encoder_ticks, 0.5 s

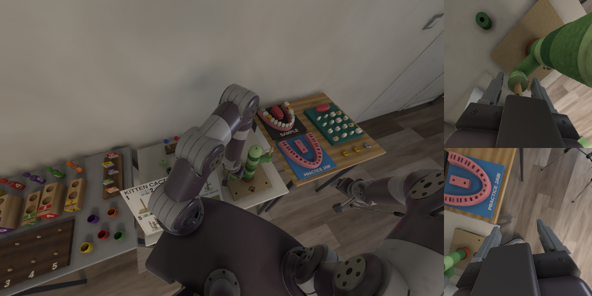R joints 22 -7 62 99 -55 -1 53, 410 -327 297, 40 -15 -90, -34 -94 1, 78. L joints -12 48 20 122 0 -21 0, 366 122 151, 19 -4 -98, -21 -98 0, 60. Torso joints 808. Base. Head 25 57. Camera 6 28 951, 50 23 -84, 42 -91 0
2297,1973,2757,3175,1426,2041,2649,78,1908,2599,2272,3432,2049,1806,2051,60,808,0,0,2048,2328,2693

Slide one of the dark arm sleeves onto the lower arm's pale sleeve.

2295,1975,2756,3174,1426,2042,2650,78,1955,2425,2228,3541,2047,1913,2052,60,808,0,0,2048,2328,2693
